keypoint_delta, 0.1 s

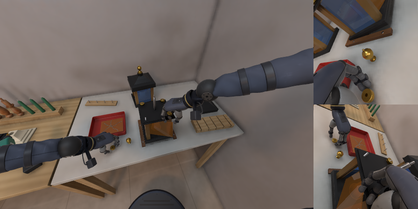R 64 406 308, -1 100 0, -92 -1 38, 21, tips 15 24 124, 26 67 125, 4 52 117, -10 40 66, -21 39 59. L -244 575 248, -1 100 3, -63 2 -78, 34, tips 15 -22 124, 24 -71 125, 6 -71 125, -10 -40 66, -22 -39 60. Base. Head 0 45. Camera 591, 0 70 71, 100 0 0

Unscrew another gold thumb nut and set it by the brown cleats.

R503507514510500488496501511t500500500i498503500m497521510r500500500l500500500 L500501500496500496502500503t500500500i500500500m500501500r500500500l500500500 B500500500 E500500
